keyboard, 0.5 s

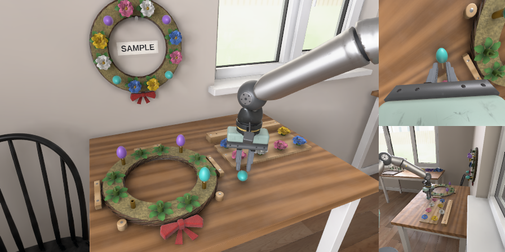R 162 420 570, 0 100 0, -99 0 15, 19. Base. Camera 454, 0 45 89, 100 0 0

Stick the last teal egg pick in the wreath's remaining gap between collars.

> a5 r29 s20 k3 e1 z23
